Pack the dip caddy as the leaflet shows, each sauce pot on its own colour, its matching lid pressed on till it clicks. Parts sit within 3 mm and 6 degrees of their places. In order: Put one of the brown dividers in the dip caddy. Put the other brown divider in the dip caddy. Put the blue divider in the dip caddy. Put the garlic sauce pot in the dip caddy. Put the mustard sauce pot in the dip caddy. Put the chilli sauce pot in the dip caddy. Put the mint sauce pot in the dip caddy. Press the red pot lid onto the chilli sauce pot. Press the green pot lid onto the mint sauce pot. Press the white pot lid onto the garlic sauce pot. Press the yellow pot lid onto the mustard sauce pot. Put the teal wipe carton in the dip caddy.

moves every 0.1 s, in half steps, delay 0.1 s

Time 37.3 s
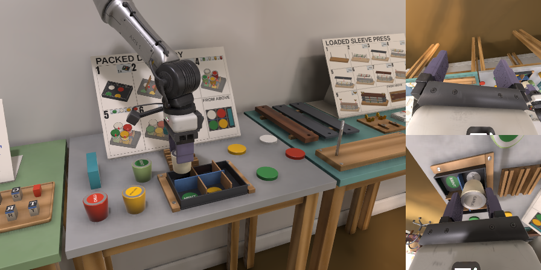C525 R489587407500600499465501593048e443487448 L612546331500600500400500498094e656503400

R500528500502500499500
R500538500
R500540500
R501534502
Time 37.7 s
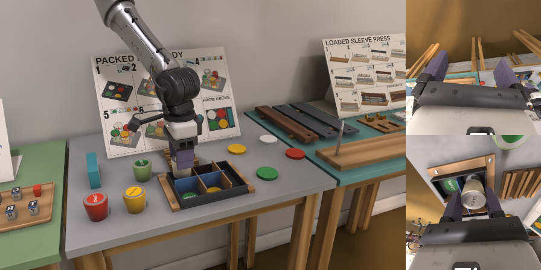C525 R489592407500600500465500594048e445489447 L612546331500600500400500498094e656503400

R498522501
R499510498
hold
hold
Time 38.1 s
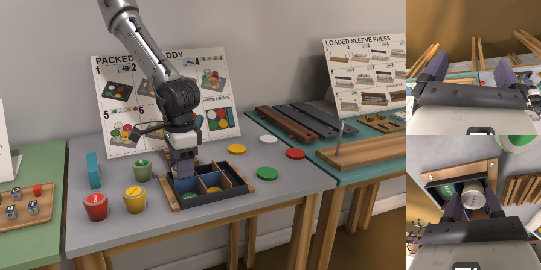C525 R489597407500600500465500594048e448492446 L612546331500600500400500498094e656503400

hold
R500502500500500500510
hold
hold
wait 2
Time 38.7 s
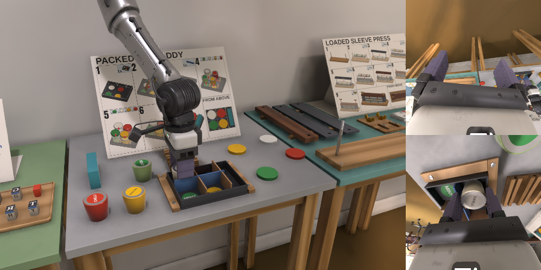C525 R489597407500600500465500594053e448492446 L612546331500600500400500498094e656503400

hold
R500492500
R500478500
R491458493
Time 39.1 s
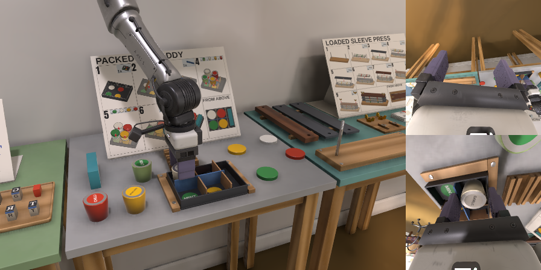C525 R489596407500600500465500594058e448492446 L612546331500600500400500498094e656503400

R476440480
R452446455500500500513e457462482
R427470432e463470464
R413490420
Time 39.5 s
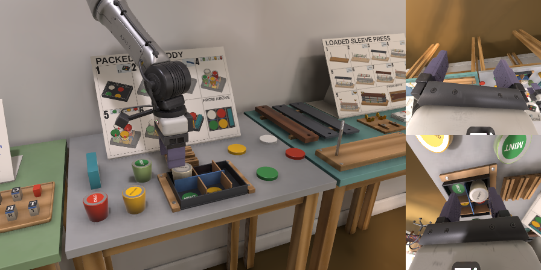C525 R482586401500600500465500594058e440485445 L612546331500600500400500498094e656503400

R413496420
R432500438501500502500
R456504460
R479508481
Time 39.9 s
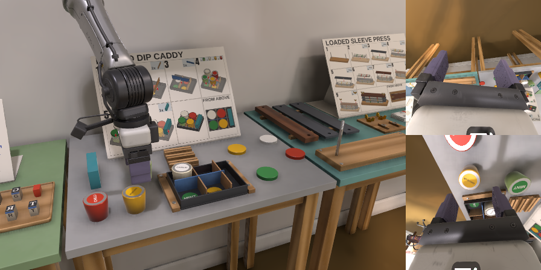C525 R466585387500600500465499594071e435481435 L612546331500600500400500498094e656503400

R492510492
R499510498
R500508500
R500504500
